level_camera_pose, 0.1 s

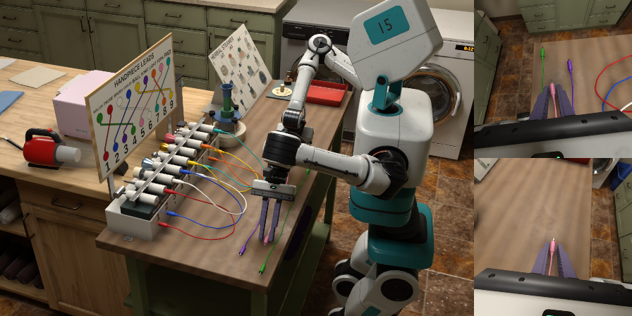R 226 1101 1738, 16 82 55, 96 -1 -28, 21. L 86 1102 1243, -16 82 -55, -96 -1 28, 21. Base. Camera 1119, 0 55 84, 100 0 0
R557775685516582555596499472021 L521775561484582445404499528021 B500500500

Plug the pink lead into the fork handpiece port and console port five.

R557775685516582555596499473000 L521775561484582445404499528000
